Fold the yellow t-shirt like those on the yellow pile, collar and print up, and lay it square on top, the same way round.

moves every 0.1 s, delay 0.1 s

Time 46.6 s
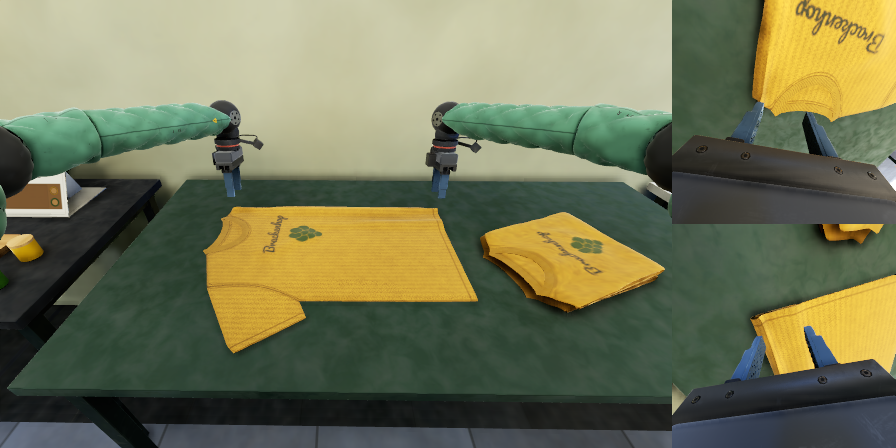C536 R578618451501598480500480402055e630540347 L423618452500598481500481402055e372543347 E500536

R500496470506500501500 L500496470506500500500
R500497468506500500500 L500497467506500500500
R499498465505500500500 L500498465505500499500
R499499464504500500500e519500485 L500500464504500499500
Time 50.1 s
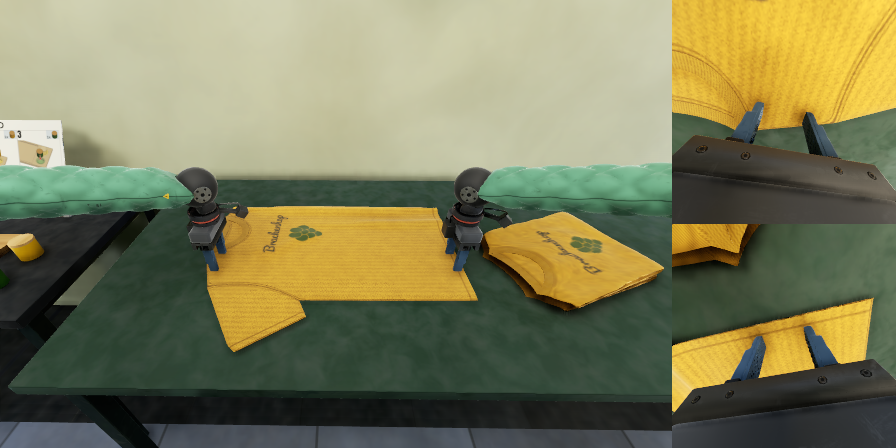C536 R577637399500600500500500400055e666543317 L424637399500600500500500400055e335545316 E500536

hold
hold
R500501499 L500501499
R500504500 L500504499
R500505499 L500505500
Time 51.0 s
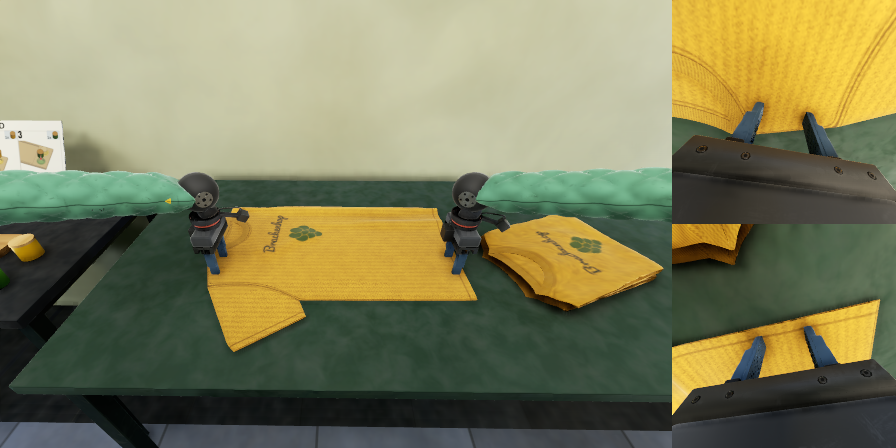C536 R577640399500600500500500400055e666545318 L424640399500600500500500400055e335546317 E500536

hold
hold
R500501499 L500501499
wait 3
R500501500500500500491 L500501500500500500491
R500501505 L500501505
R500501511 L500501511
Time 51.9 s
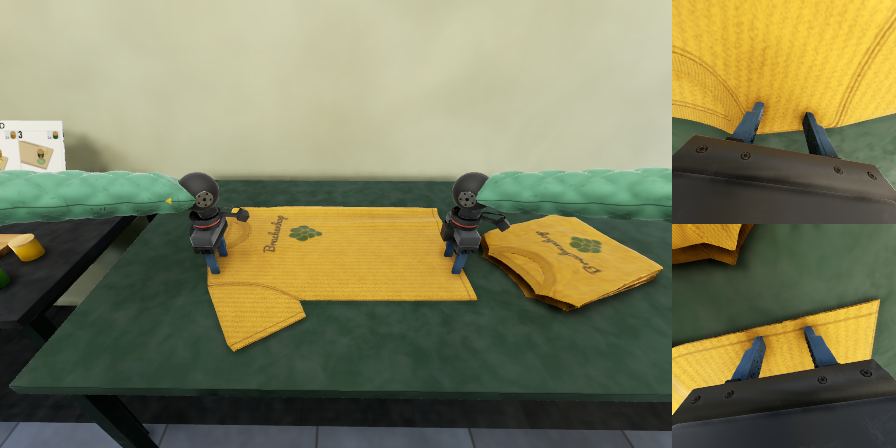C536 R577640400500600500500500400055e666545318 L424640400500600500500500400055e335546317 E500536

R500501513 L500501513500500500491
R500501511500500500491 L500501511
R500501508 L499501507500500500491
R501501504500500500491 L499501504
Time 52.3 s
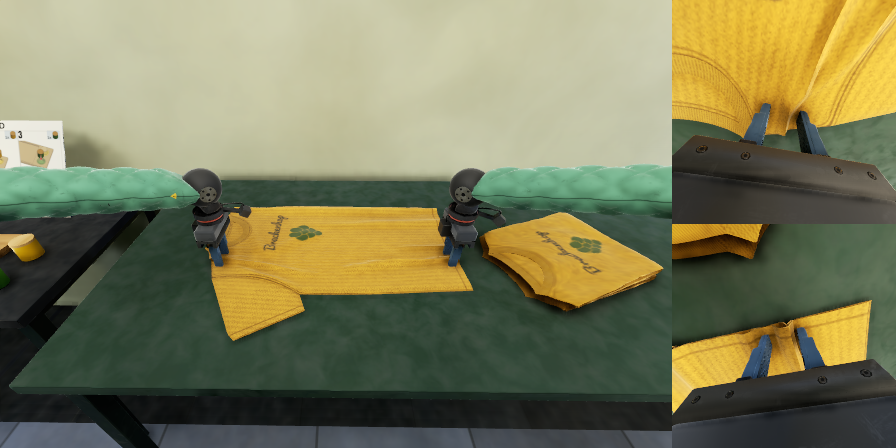C536 R577640405500600500500500400037e664545320 L424640405500600500500500400030e337547320 E500536

L500500501500500500491
R500501499500500500491
L500501499500500500491
R500501499500500500491
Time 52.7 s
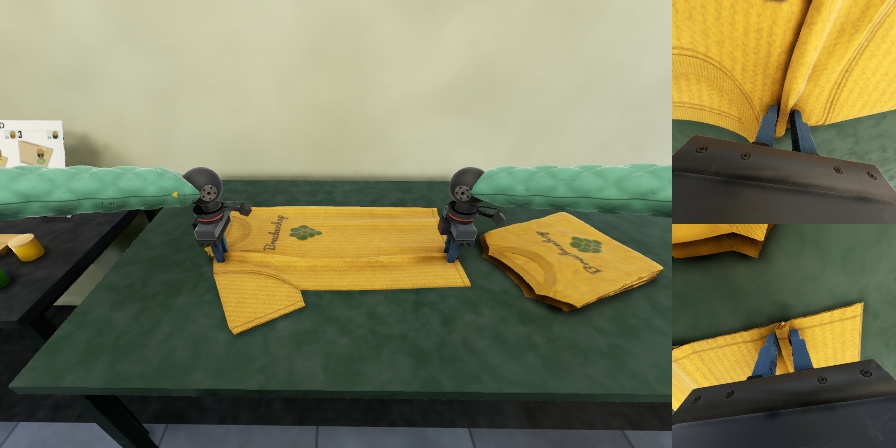C536 R577640405500600500500500400019e663545321 L424640405500600500499500400012e338547320 E500536

L500501499500500500495
R500501499500500500495
L500500499500499500497
R500502499500500500497
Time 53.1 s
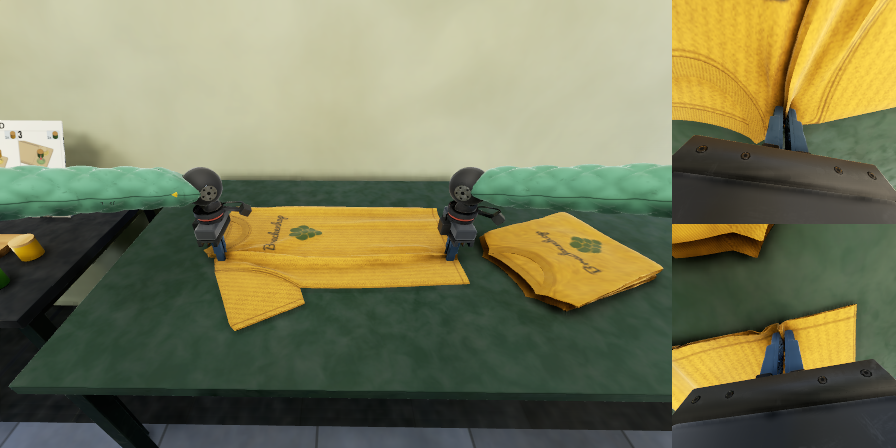C536 R577639405500600500500500400005e663545321 L424640405500600500499500400004e338547320 E500536

hold
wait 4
R500501499 L500500500
R501497500 L499496501
R501492501 L499491502
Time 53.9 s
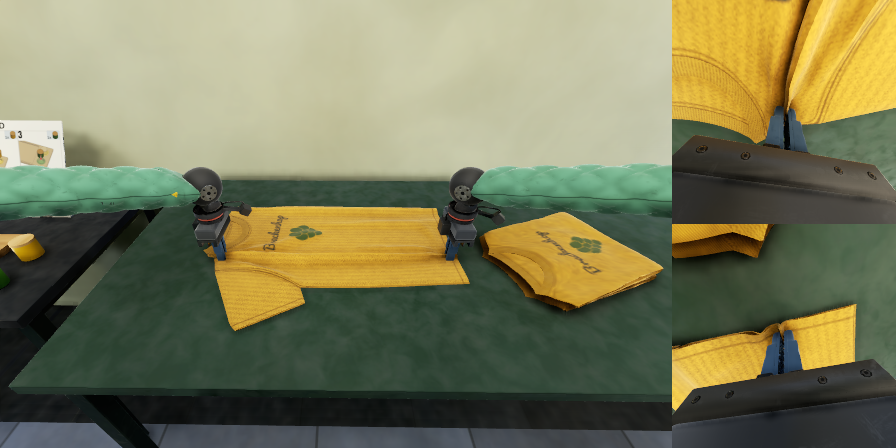C536 R577639405500600500500500400003e663545321 L424640405500600500500500400004e338547320 E500536

R501487502 L499486502
R501483502 L500483502
R501482503 L499481503
R501481504e494493506 L499481504
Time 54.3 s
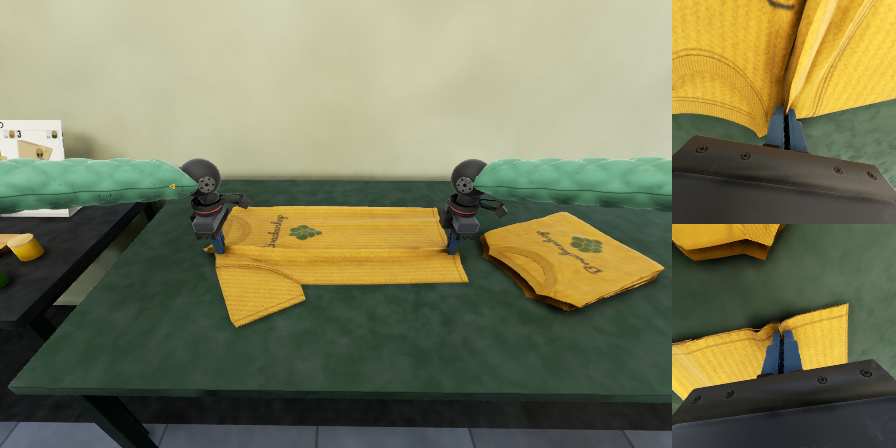C536 R577634406500600500500500400003e664544320 L424634406500600500500500400004e337545319 E500536

R501481505 L499482505
R501480506 L499481506
R500480507 L500479507
R500478508 L500477507e508492508
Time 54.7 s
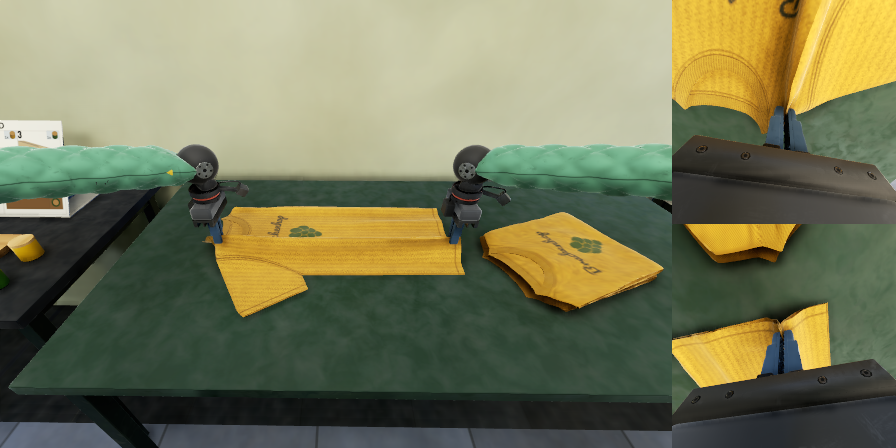C536 R578627409500600500500500400003e663541320 L423627409500600500500500400004e338543319 E500536

R500477508 L500478508e508492508
R501477508 L499477509e509493509
R501477510 L500476510e509494509
R500476511 L500476511e510495510
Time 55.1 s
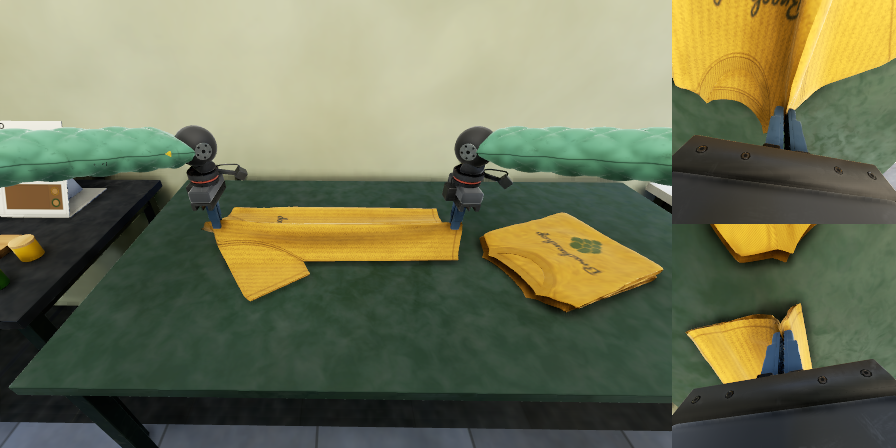C536 R578618413500600500500500400003e662538321 L423618413500600500500500400004e339539320 E500536

R500475512 L499476512e511495511
R500477513 L499476513e511493510
R500477514 L500476514
R501477515 L500477515
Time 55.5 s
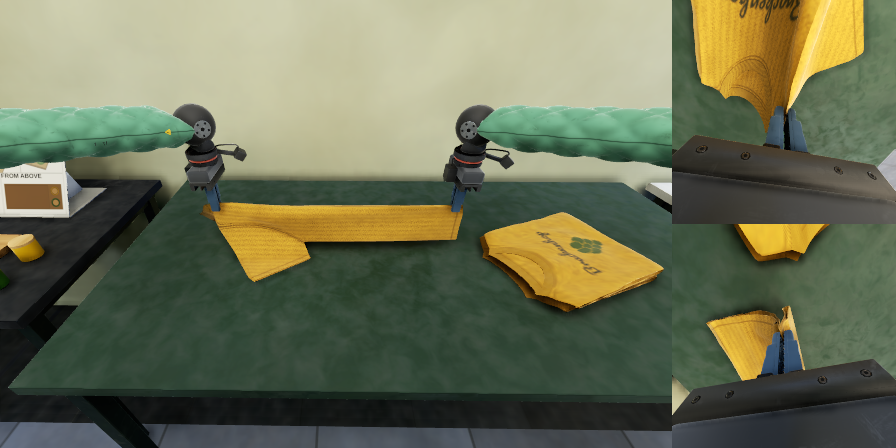C536 R578608419500600500500500400003e660534322 L423608419500600500500500400004e342535322 E500536

R500476516e485493514 L500476516
R500477517e484492514 L500477516
R500479517e483493515 L500478517
R500480518 L500480518
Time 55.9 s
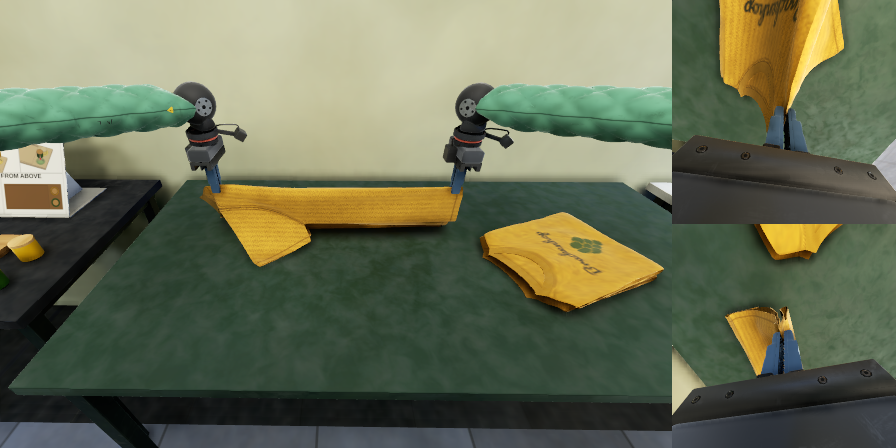C536 R578599426500600499500499400003e656530325 L423599426500600500500500400004e345531325 E500536

R501480518 L500481518
R500482518 L500483518
R500483518 L500483518501500500500
R500485518 L500484518
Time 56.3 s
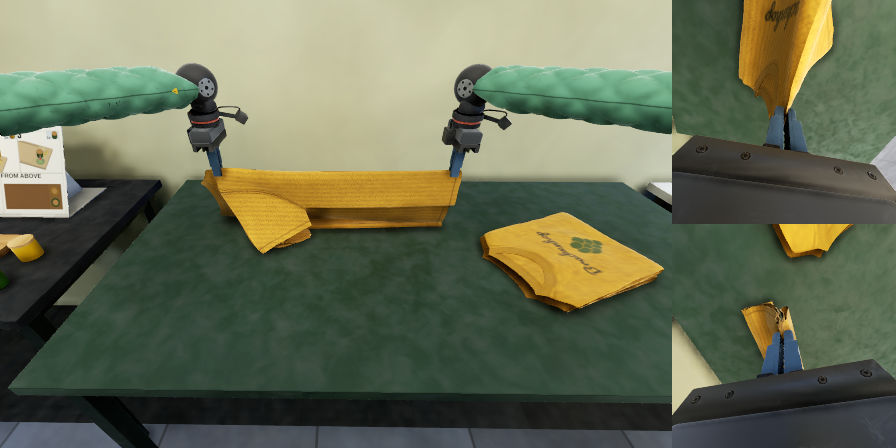C536 R578591435500600499500499400003e651528329 L423591435500600500500500400004e350529329 E500536

R500486518 L500485518
R500487517e480499516 L500486517
R500488517e479498516 L500488517
R501487517 L499488517
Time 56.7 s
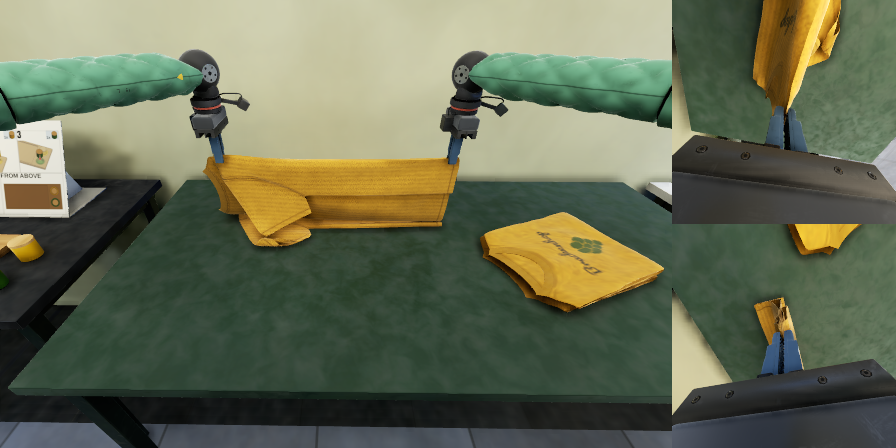C536 R578586442500600499500499400003e645526333 L423586443500600500500500400004e355527333 E500536

R500489516 L500489515
R500490515 L500490515
R501492514 L500492514
R500492513 L500492513
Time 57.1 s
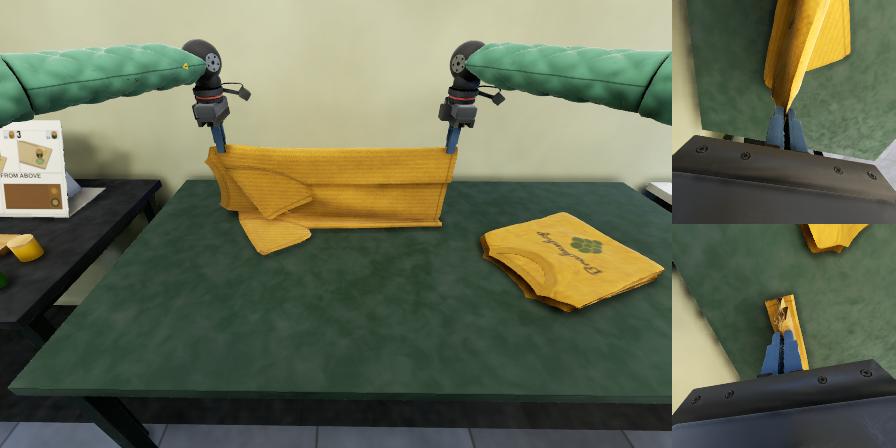C536 R578582450500600499500499400003e640525337 L423582450500600500500500400004e361526337 E500536

R500493511 L500493511e521501515
R500494509 L500494510
R500495505 L500495505
hold
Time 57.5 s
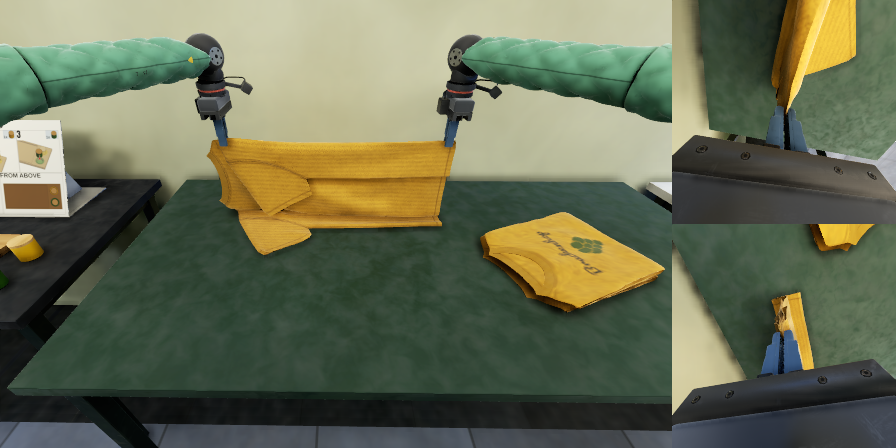C536 R578580455500600499500499400003e636525340 L423580455500600500500500400004e366525340 E500536

hold
hold
hold
hold
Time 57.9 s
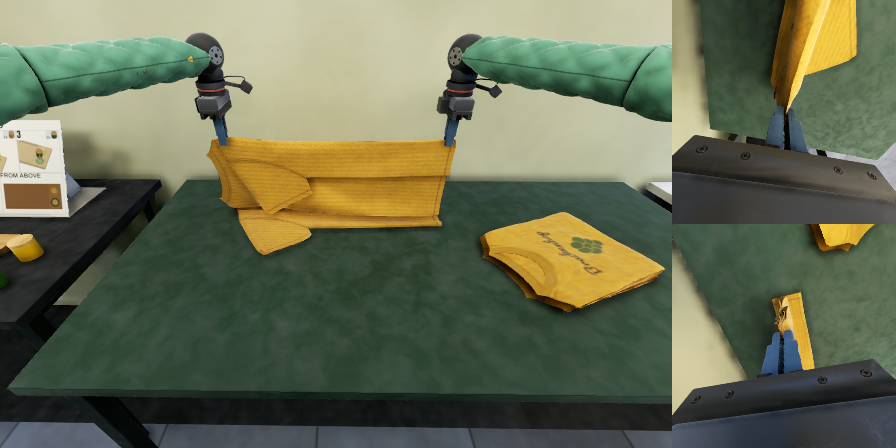C536 R578580455500600500500500400003e635525340 L423580455500600500500500400004e366525340 E500536

R500499499
hold
L500498499
hold
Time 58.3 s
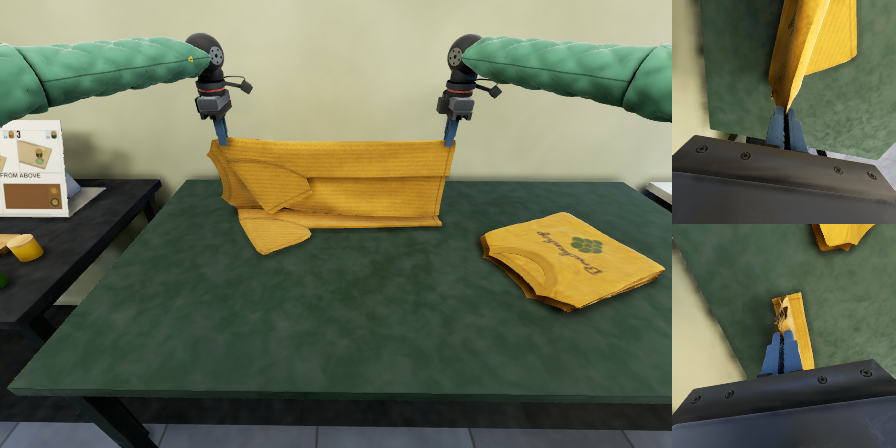C536 R578580455500600500500500400003e635525340 L423580455500600500500500400004e366525340 E500536

hold
hold
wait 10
R500498500 L500498500
R500498507 L500498507
